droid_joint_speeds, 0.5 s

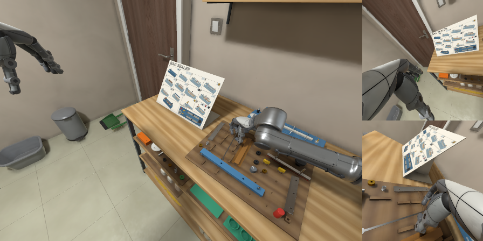R joints 41 60 -51 119 40 -62 53, 641 -228 54, 4 7 -100, 96 27 5, 14, tips 16 27 122, 18 68 124, 7 47 80, -11 43 72. L joints 54 112 -19 131 102 -76 48, 472 400 414, 0 0 -100, -100 0 0, 104, tips 9 10 133, 25 -112 135, 6 -113 135, -11 -113 131. Torso joints 661. Base. Camera 139 6 569, 76 5 -65, 6 -100 0

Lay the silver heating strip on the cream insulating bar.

[0.13, 0.09, -0.04, -0.20, 0.61, 0.33, -0.64, 0.97, 0.000, 0.015, -0.002, 0.002, -0.013, -0.003, 0.000, 0.000, -0.004, 0.000, 0.000, -0.004, 0.00, 0.00, 0.00, 0.00, 0.00, 0.00, 0.00, 0.00, 0.000, 0.000, 0.000, 0.000, 0.000, 0.000, 0.000, 0.000, 0.000, 0.000, 0.000, 0.000, 0.000, 0.000, 0.000, 0.000]
